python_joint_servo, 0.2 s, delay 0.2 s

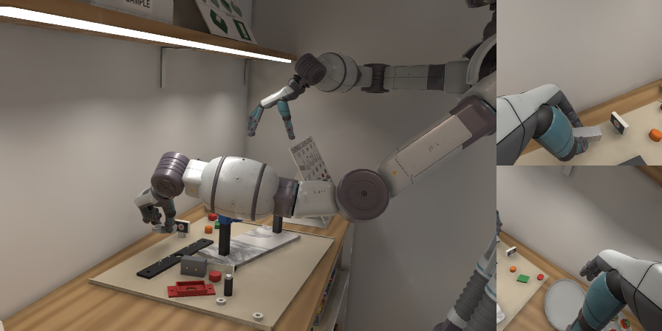R joints 98 45 -86 113 53 -79 71, 703 -103 1129, 0 0 -100, 100 0 0, 119, tips 21 -14 152, 30 130 154, 6 130 155. L joints 57 23 -8 53 59 -68 -15, 888 330 898, -7 -46 -89, -98 19 -1, 6, tips 21 -39 153, 24 -76 155, 9 -55 79. Torso joints 544. Base. Camera 304 1468 1327, 28 -94 -19, -95 -30 5
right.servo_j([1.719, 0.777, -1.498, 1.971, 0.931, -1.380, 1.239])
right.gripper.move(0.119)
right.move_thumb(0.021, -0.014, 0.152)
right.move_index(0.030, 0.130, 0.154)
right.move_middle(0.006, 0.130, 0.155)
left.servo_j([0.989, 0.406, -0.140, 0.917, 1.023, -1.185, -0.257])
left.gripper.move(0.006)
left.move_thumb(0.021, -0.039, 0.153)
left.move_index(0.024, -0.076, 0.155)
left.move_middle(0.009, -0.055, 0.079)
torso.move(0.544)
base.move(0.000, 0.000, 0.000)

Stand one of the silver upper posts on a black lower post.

right.servo_j([1.719, 0.777, -1.498, 1.971, 0.930, -1.380, 1.239])
left.servo_j([0.862, 0.493, -0.232, 1.323, 0.805, -1.223, -0.075])
left.gripper.move(0.000)
left.move_thumb(0.024, -0.060, 0.147)
left.move_index(0.027, -0.056, 0.148)
